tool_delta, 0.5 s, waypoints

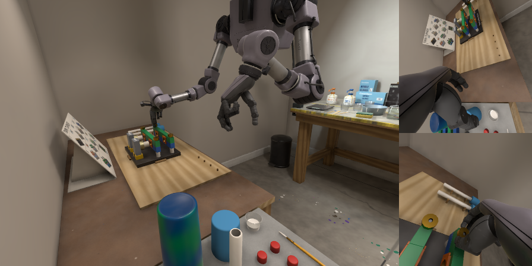R -301 325 1169, -2 100 -1, -34 1 94, 23, tips 21 28 124, 22 65 125, 5 69 125, -12 43 56, -28 40 51. L 118 168 559, 16 93 -34, 86 -30 -40, 65, tips 15 -7 125, 24 -86 125, 5 -87 125, -11 -40 66, -27 -37 60. Base. Camera 466, -2 32 95, 100 5 0

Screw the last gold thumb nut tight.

R499499501501499478513t494493501i500508501m500503500r500498509l501498508 L500500500500500500501t500500500i500500500m500499500r500500499l500500500 B500500500
